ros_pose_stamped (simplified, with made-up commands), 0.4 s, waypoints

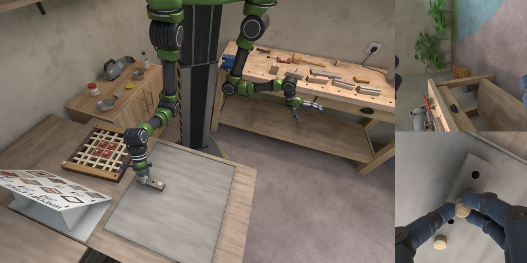R 449 -460 68, -3 0 -100, -98 17 3, 7, tips 0 -14 144, 12 9 146, -12 12 146. L 402 521 148, 66 62 -42, -31 -28 -91, 126, tips 0 75 145, 12 -74 147, -12 -74 147. Base. Camera 915 -400 882, -61 25 -75, 34 94 4
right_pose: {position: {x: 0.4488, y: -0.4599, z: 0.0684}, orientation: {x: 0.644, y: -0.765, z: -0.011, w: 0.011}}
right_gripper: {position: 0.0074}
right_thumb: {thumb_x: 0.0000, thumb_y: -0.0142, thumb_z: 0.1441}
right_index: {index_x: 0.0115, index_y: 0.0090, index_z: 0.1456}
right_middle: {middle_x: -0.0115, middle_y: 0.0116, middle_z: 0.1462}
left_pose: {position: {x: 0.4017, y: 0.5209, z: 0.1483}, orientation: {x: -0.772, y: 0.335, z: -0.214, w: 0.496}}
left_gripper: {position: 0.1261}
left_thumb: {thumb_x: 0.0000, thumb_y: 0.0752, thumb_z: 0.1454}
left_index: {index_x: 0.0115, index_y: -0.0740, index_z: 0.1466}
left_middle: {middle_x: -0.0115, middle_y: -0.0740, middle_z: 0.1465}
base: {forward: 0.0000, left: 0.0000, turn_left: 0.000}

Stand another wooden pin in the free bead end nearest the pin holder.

right_pose: {position: {x: 0.4232, y: -0.5121, z: 0.1014}, orientation: {x: 0.660, y: -0.751, z: -0.011, w: 0.011}}
right_gripper: {position: 0.0000}
right_thumb: {thumb_x: 0.0000, thumb_y: -0.0033, thumb_z: 0.1400}
right_index: {index_x: 0.0115, index_y: 0.0009, index_z: 0.1426}
right_middle: {middle_x: -0.0115, middle_y: 0.0006, middle_z: 0.1413}
left_pose: {position: {x: 0.4018, y: 0.5212, z: 0.1481}, orientation: {x: -0.772, y: 0.335, z: -0.214, w: 0.496}}
left_index: {index_x: 0.0115, index_y: -0.0741, index_z: 0.1465}
left_middle: {middle_x: -0.0115, middle_y: -0.0741, middle_z: 0.1465}
